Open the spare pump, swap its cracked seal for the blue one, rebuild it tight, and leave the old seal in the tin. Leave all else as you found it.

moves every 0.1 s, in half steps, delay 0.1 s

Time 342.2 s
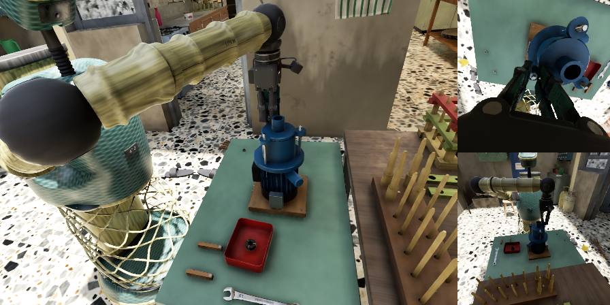C535 R522581412500600500483500401018e440534325

R500500500501466502500
R498500501500508500500
R498500501500544500500e495488503
R498500501500576500500
R498500501500596500500e489468509
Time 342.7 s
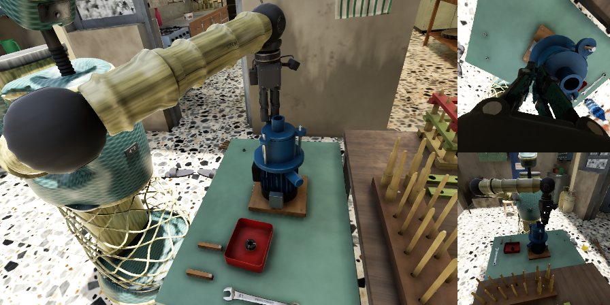C535 R522581412500600500484500401008e439532325

R499500503498604501500e490466510
R499500503498606501500
R498500501500606500500e485460515
R498500501500606500500e487464514
R498500501498608501500
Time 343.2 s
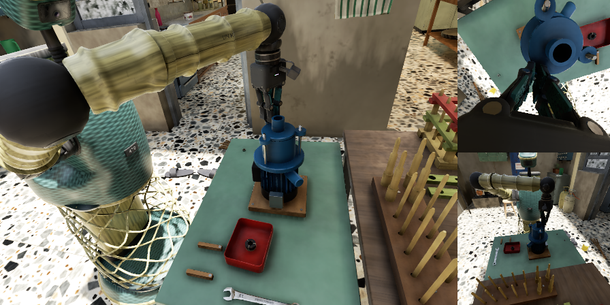C535 R522581412500600500409500458008e435522328

R498500501498610501500e485456522
R499500503498610501500
R498500501500610500500e484456525
R498502501500612500500
R498502501498612501500e484452532
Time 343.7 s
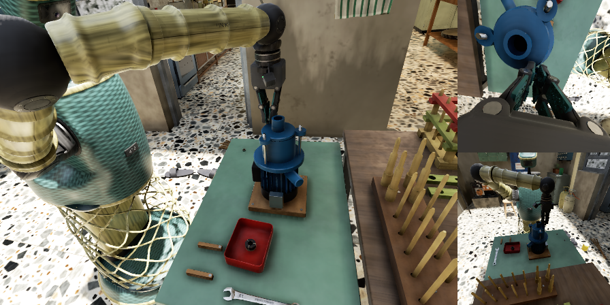C535 R522581412500600500418500557008e430510335

R499502503498610501500
R499502503498610501500e483452539
R498502501498612501500
R498502501500612500500e480452546
R498502501500610500500
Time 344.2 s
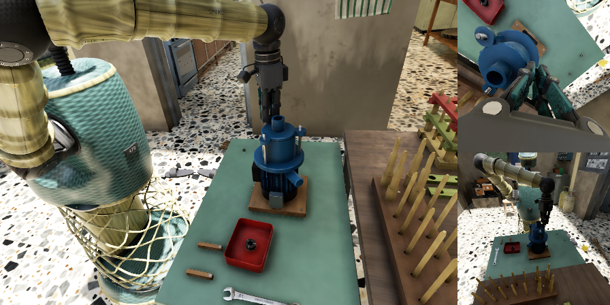C535 R522581412500600500508500600008e425496346

R498502501498610501500e481452556
R499502503498610501500
R499502503500610500500e482454565
R499502503498610501500
R498502501498610501500e483460576
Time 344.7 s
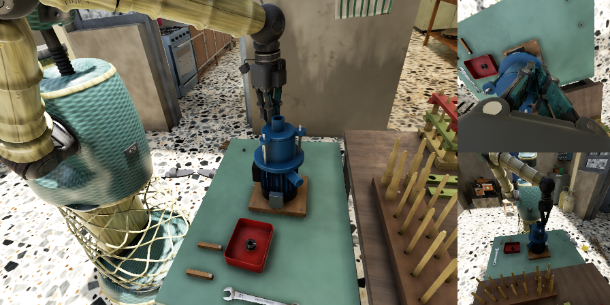C535 R522581412500600500590499544008e420484363

R498502501498612501500
R498502501498610501500e483466585
R498500501498580501500
R499500503498538501500
hold
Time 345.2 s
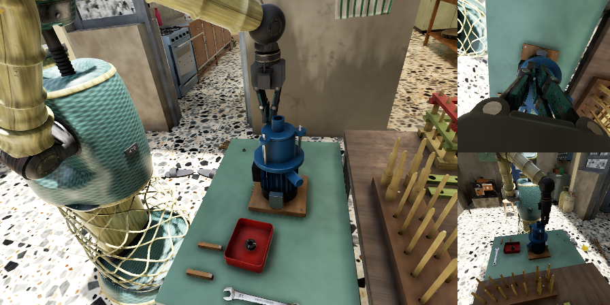C535 R522581413500600500591500458008e416476380

hold
R498500501500492500510
R498500501500482500500
R498500501500466500500
R501500502500446500500e511518455
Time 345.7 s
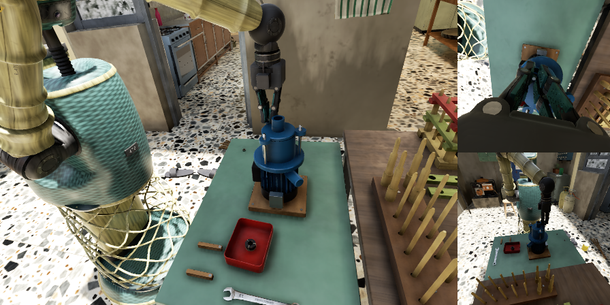C535 R522581413500600500594500465018e417477377

R501500502500420500500
R501500497500402500500e518534426
R499500498500394500500
R500500500501392502500e521546427
R501500502501390502500
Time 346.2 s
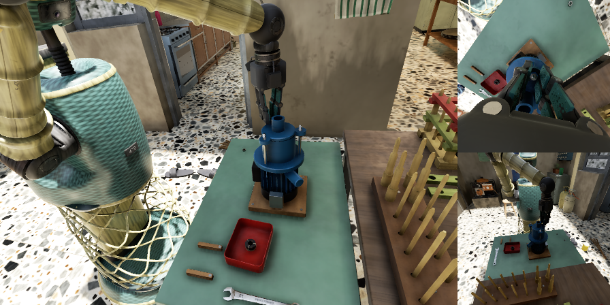C535 R522581413500600500589500545018e421486359

R500502500500392500500e521548435
R500500500502394499500
R500500500503392501500e522550444
R500502500500392500500e523552451
R501502502500392500500
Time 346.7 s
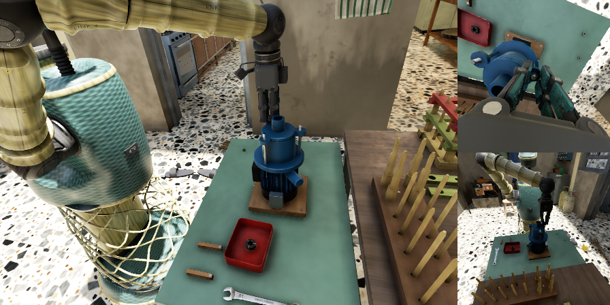C535 R522581412500600500508500600018e427500343

R499500503500392500500e521550460
R498498501500392500500
R500500500500392500500e518548467
R500500500500390500500
R500502500501392502500e519548473
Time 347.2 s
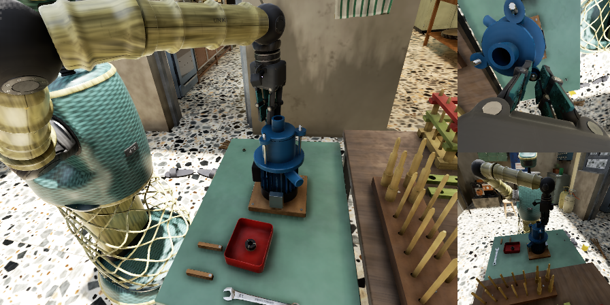C535 R522581412500600500419500559018e432512334

R499500503501392502500e520550475
R501500502500392500500
R500500500500392500500e516544480
R498500501500392500500
R500502500500392500500e516544484
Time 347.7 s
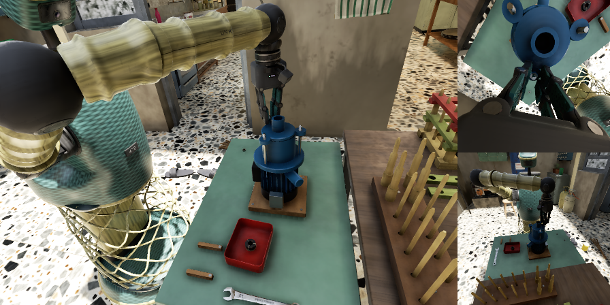C535 R522581413500600500408500461018e436524328

R500500500500392500500
R501500502501392502500e515540489
R501500502501394502500
R500502500500400500482e513538490
R500498500500430500500
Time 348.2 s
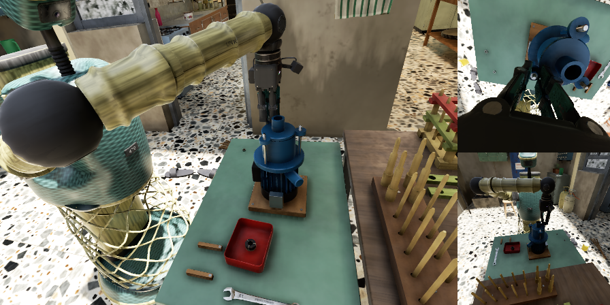C535 R522581412500600500483500401018e440535325

R500500500500468500500
R500498500500510500500
R500498500500544500500e495486503
R498498501500574500500
R498498501500596500500e488468507
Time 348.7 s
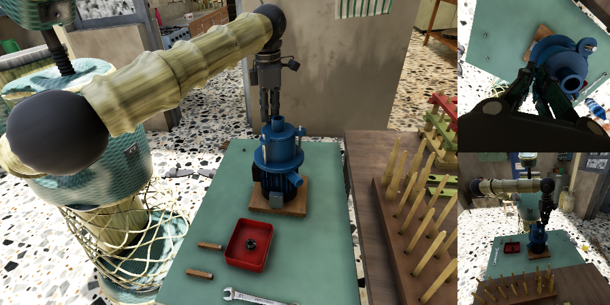C535 R522581412500600500484500401008e439533325

R498498501500604500500e489466509
R498498501498606501500e485462511
R498498501498606501500e485460515
R498498501498608501500
R498498501498606501500e486456519
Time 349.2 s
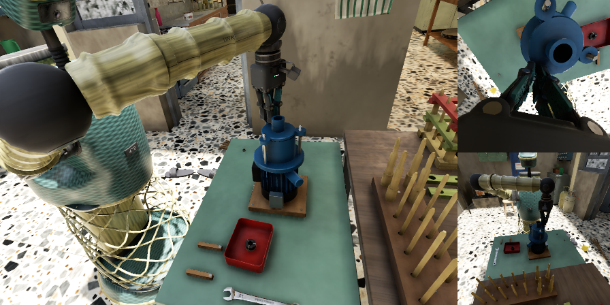C535 R522581412500600501409500459008e435523328

R498500501498604501500
R498500501498608501500e486456524
R498500501498610501500e486458524
R498500501498610501500
R498500501498610501500e485450534
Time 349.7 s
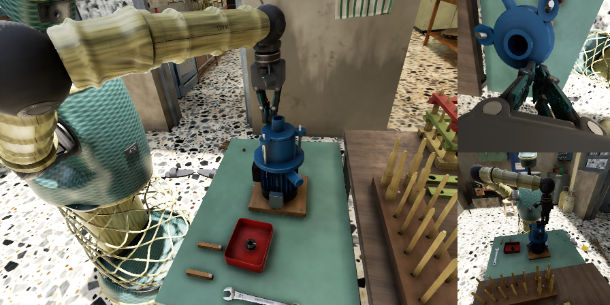C535 R522581412500600501417500555008e431511334

R499500503498610501500
R498500501498610501500e483452539
R498500501498610501500
R498500501498610501500e482452546
R498500501498610501500
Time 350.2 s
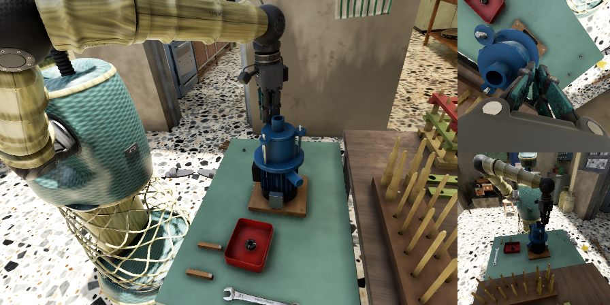C535 R522582412500600500505500600008e426498345

R498500501498612501500e481450556
R498500501498612501500
R498500501498612501500e482452565
R498500501498612501500
R498500501498612501500e482458574
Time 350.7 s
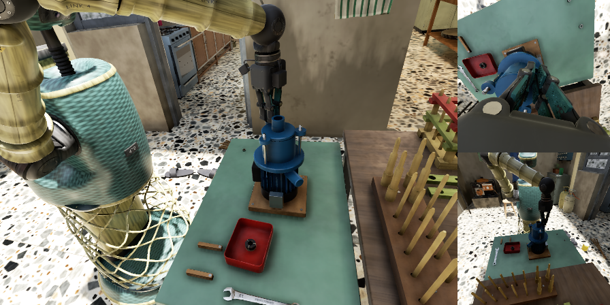C535 R522582412500600500589500545008e420485361

R498500501498610501500
R498500501498610501500e483464585
R500500500498586501500
R500498500498542501500
hold
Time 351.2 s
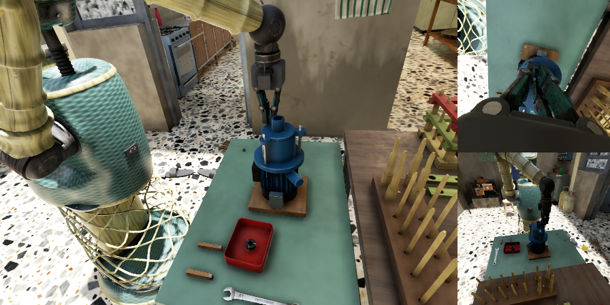C535 R522582413500600500591500458008e417477378

hold
R500498500500494500510
R500498500500484500500
R498500501500466500500
R499500503500446500500e511516457
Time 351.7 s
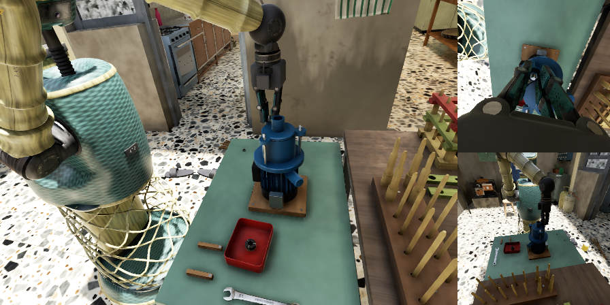C535 R522582412500600500594500465018e417478376

R500500500500422500500
R500502500500402500500e519536427
R500502500500394500500
R500500500500392500500e521546427
R501498502500392500500
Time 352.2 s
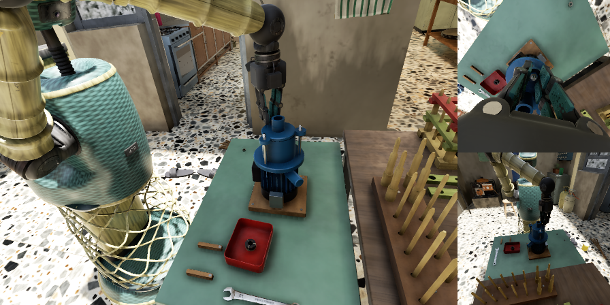C535 R522582412500600500589500545018e422487357

R500500500500390500500e522550437
R500500500501392502500
R500502500501392502500e521550447
R499500503500392500500
R500500500500394500500e519550457
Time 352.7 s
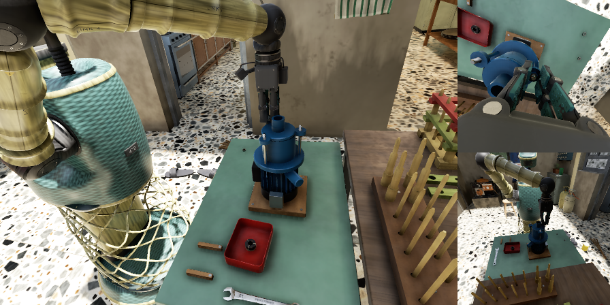C535 R522582413500600500507500600018e427500343

R498500501500392500500
R500502500501392502500e520552461
R501500502501392502500
R501500502500392500500e517548470
R500500500502392499500
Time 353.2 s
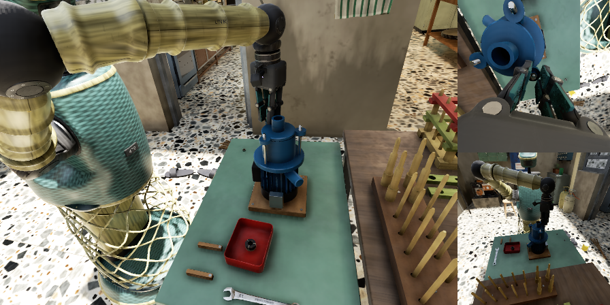C535 R522581412500600500419500559018e432513333

R500500500500390500500e518548474
R500500500500392500500
R499500503501392502500e517544481
R498500501501392502500
R500502500500390500500e515542487
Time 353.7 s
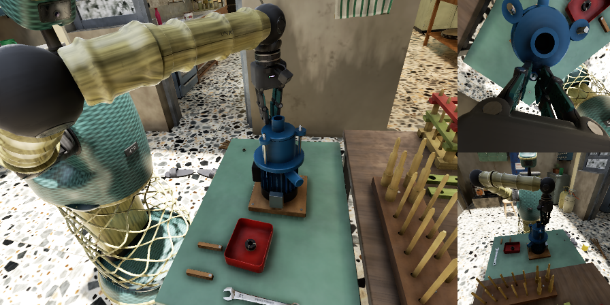C535 R522581413500600500408500462018e437525328

R501500502500392500500e515544487
R499500503500392500500
R500500500500394500500e513536490
R500500500500400500482
R500500500501430502500e509526495
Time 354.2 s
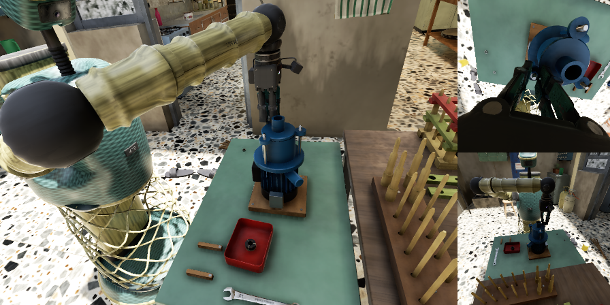C535 R522581412500600500483500402018e440535325

R501500502500468500500
R499498503500508500500
R499498503500544500500e495486503
R498498501500574500500
R498498501500596500500e488468507
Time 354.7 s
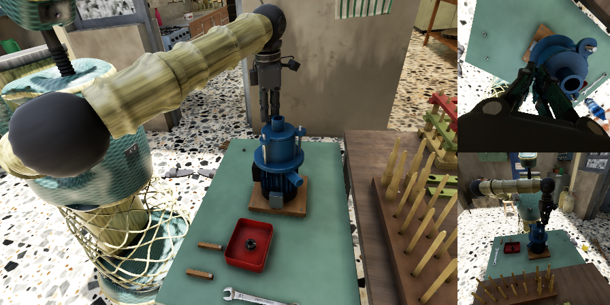C535 R522581412500600500484500401008e440534325

R498498501500604500500
R499498503500604500500e488464511
R499500503498606501500
R499500503498606501500e488460516
R499500503498606501500e488462516
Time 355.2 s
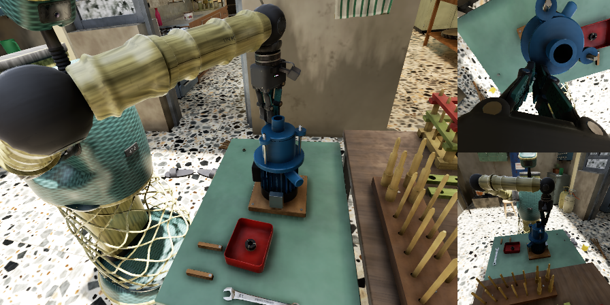C535 R522581412500600500409500458008e436524328

R498500501498606501500
R498500501498610501500e483454523
R499500503498610501500e485458522
R499500503498610501500
R499500503498610501500e483452530
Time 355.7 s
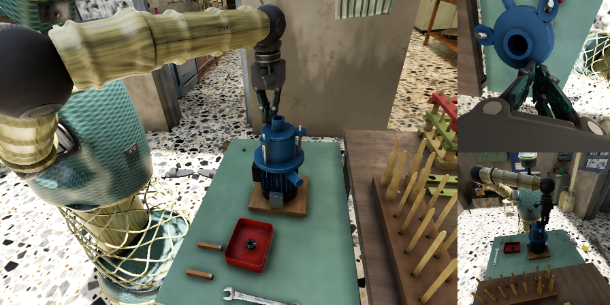C535 R522582412500600500417500555008e431512334

R499500503498610501500
R499500503498610501500e481452536
R499500503498610501500
R499500503498608501500e481452543
R499500503498610501500
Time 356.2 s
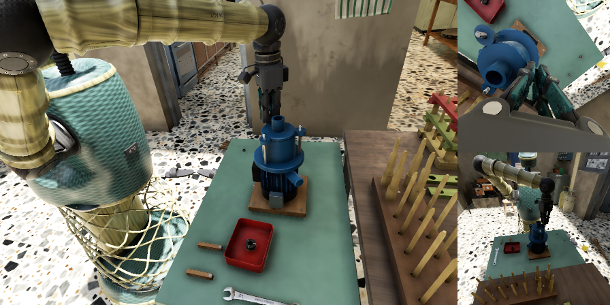C535 R522582412500600500505500600008e426499344

R499500503498610501500e481452552
R499500503498610501500
R499500503498610501500e481452561
R499500503498582501500
R499500503500536500500
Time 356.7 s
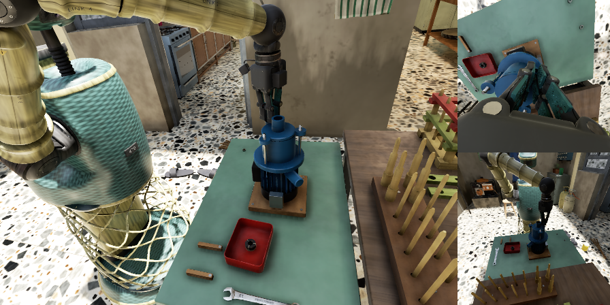C535 R522582412500600500587500549008e422487358

R498500501500508500500
hold
R499500503500500500512
hold
hold
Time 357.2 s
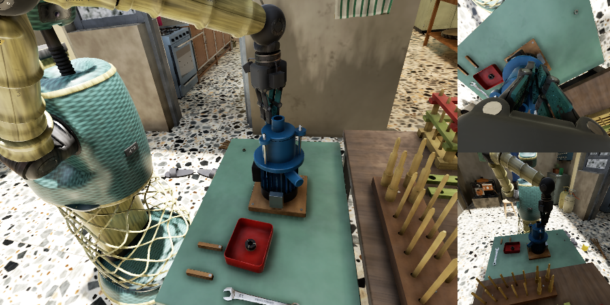C535 R522582413500600500591500541016e421486359

hold
hold
hold
R500472500
R501446502500498500500e485490502
R501438513500494500500e490490506
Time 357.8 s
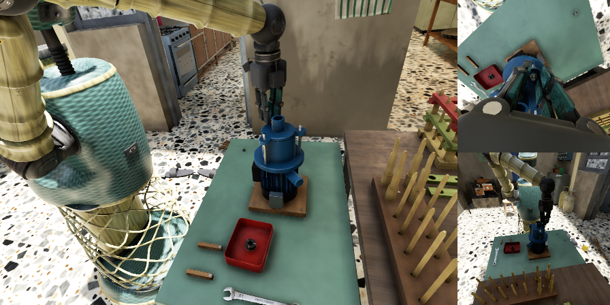C535 R522578413500600500591500541020e420485359

R503450530500490500506e499494514
R507470562500478500500e516500528
R509488594500466500510e532510541
R511498613498460501500e545516553
R513504626500454500506e551520559
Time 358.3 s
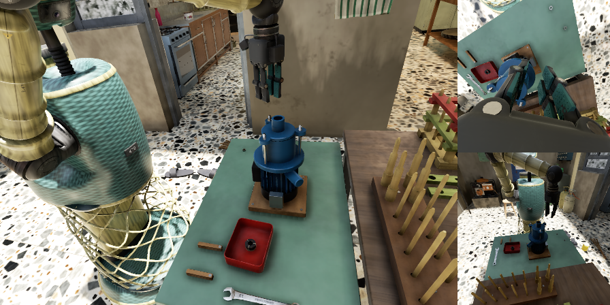C535 R523569429500600500581500559032e425486368

R514512627502450499500e554526559
R510526625500448500504e558534559
R509552610500444500500e560544549
R509578594502440499500e560552537
R507604565502442499500e559560520
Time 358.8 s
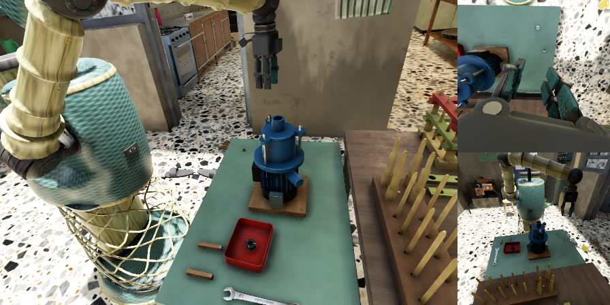C535 R526577461500600499543501590043e441496383

R504618539502446499500e555562504
R501628518502450499500e551564492
R500632504502454499500e548566487
R500630500502458499500e545566486
R499622498502462499500e541564491
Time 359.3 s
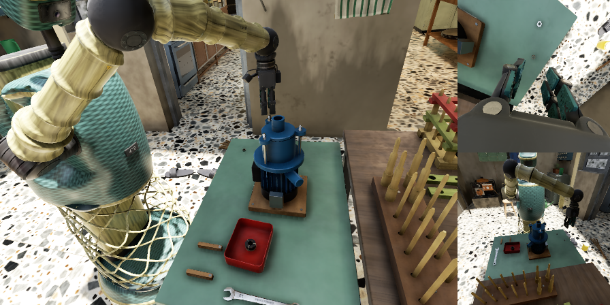C535 R527610469500600500496500600043e455514382

R497596499500468500500e531552494
R497564499500478500500e521538497
R498532501500490500500
hold
hold
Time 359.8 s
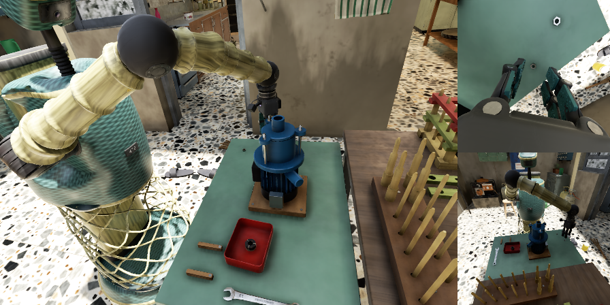C535 R527629469500600500475500597043e460522382

hold
R500508500500500500494
R500516500500500500480
R500528500
R499538498
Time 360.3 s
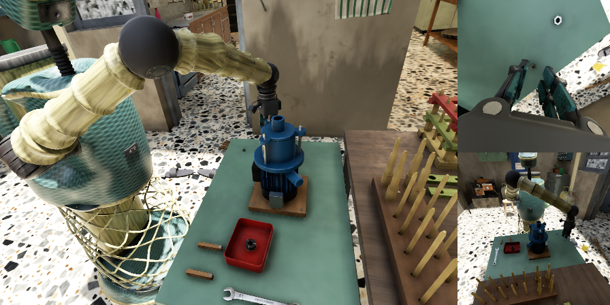C535 R527631469500600500475500597023e461524382

R499544498e512524500
R500544500
R500538500
R500528500
R500516500
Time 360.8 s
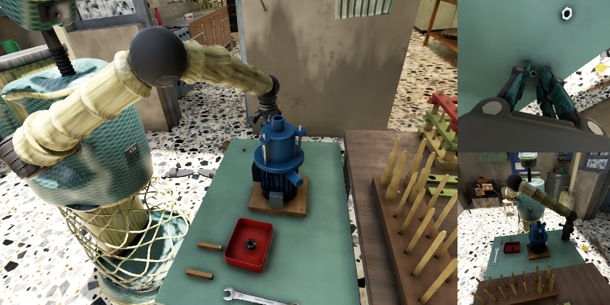C535 R527642469500600500475500597023e464529384

R500508500
hold
R500504500500500500497
R500504500500500500508
hold
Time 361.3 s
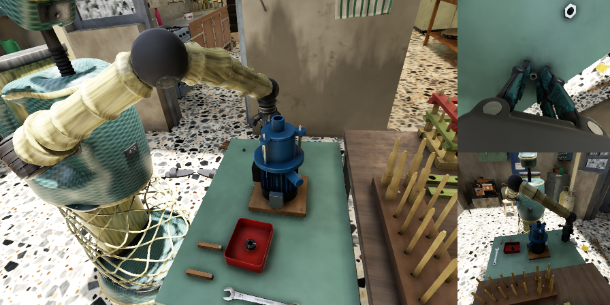C535 R527643469500600500475500597020e463529384

hold
hold
hold
R500502500500500500490
R498500501500500500490
R498500501500500500490
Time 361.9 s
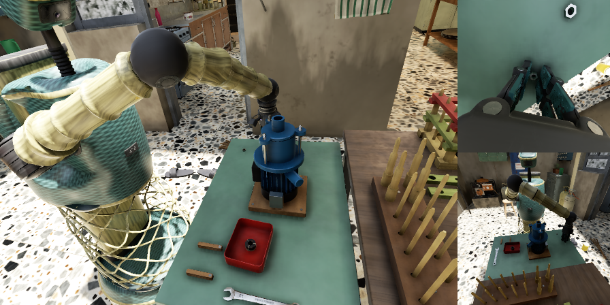C535 R527644468500600500475500597010e463529384

R500498500500500500490
hold
hold
hold
hold
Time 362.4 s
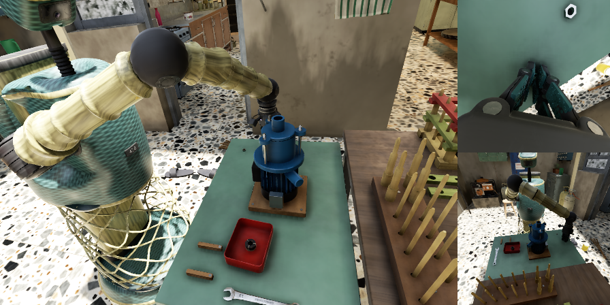C535 R527643468500600500475500597008e463529384

R500472500
R501440502500496500500e489478488
R498408501500478500500e483472478
R500390500500456500500e480472472
R500376500499438503500e481476470
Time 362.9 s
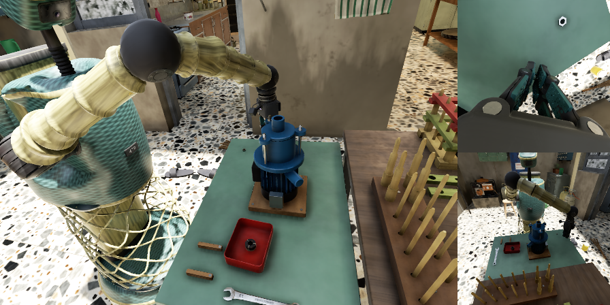C535 R527625469501600500460500591008e460523379

R500370500499426503500e483482470
R502372499500420500500e484482475
R503372496500418500500e485486477
R502374487500412500500e488492475
R505382472500408500500e490496469
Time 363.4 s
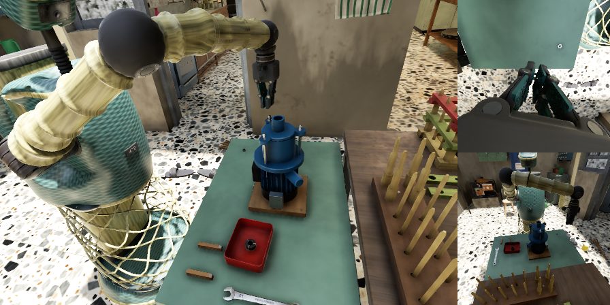C535 R527590467501600500408500539008e455518372

R509400451500406500500e491504459
R513418433498406501500e492514449
R516442413499408503500e491522439
R519462395501410502500e488528426
R519478382500412500500e485536419
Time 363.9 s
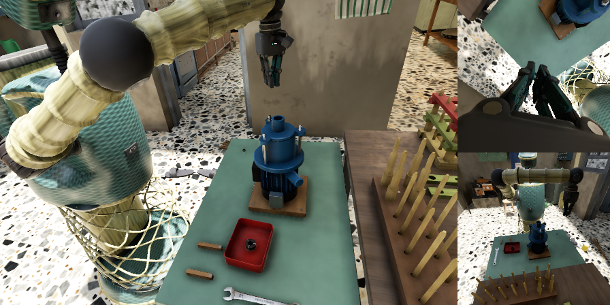C535 R531570447500600500411500454008e452522356

R520492376500416500500e483540420
R520500376498420501500e482542423
R522502375498422501500e480540427
R521500374500422500500e478536432
R520500376500422500500e474534437
